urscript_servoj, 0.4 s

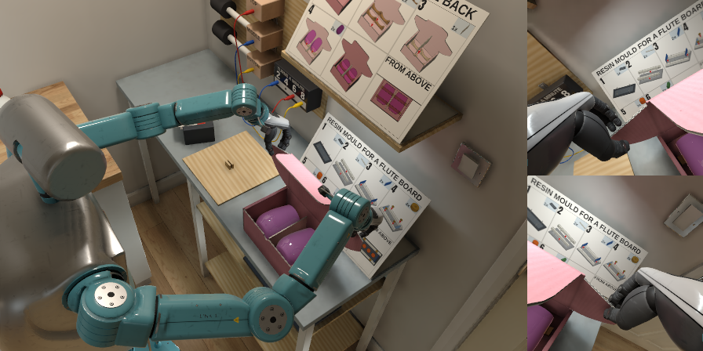R joints 75 29 -39 65 45 -82 28, 673 -279 222, -7 15 -99, 99 -13 -9, 0, tips 16 38 123, 22 49 125, 5 51 125. L joints 83 8 -54 58 41 -82 49, 674 76 228, -7 -16 -99, -99 -13 9, 28, tips 15 -25 124, 21 -68 126, 5 -68 126. Torso joints 306. Base. Camera 75 -705 1204, 39 55 -74, 83 -56 2
servoj([1.3161, 0.5067, -0.6832, 1.1278, 0.7878, -1.4349, 0.4859]) # right
rq_move(255) # right
set_thumb([0.016, 0.038, 0.123]) # right
set_index([0.022, 0.049, 0.125]) # right
set_middle([0.005, 0.051, 0.125]) # right
servoj([1.4526, 0.1470, -0.9448, 1.0200, 0.7113, -1.4349, 0.8471]) # left
rq_move(181) # left
set_thumb([0.015, -0.025, 0.124]) # left
set_index([0.021, -0.068, 0.126]) # left
set_middle([0.005, -0.068, 0.126]) # left
set_torso([0.306])
set_base([0.000, 0.000, 0.0000])

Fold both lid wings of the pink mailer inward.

servoj([1.3171, 0.5063, -0.6831, 1.1272, 0.7886, -1.4370, 0.4861]) # right
set_thumb([0.021, 0.062, 0.112]) # right
set_index([0.019, 0.032, 0.116]) # right
set_middle([0.005, 0.044, 0.120]) # right
servoj([1.4415, 0.1499, -0.9481, 1.0303, 0.7027, -1.4296, 0.8543]) # left
rq_move(199) # left
set_thumb([0.015, -0.029, 0.124]) # left
set_index([0.021, -0.063, 0.126]) # left
set_middle([0.004, -0.063, 0.126]) # left
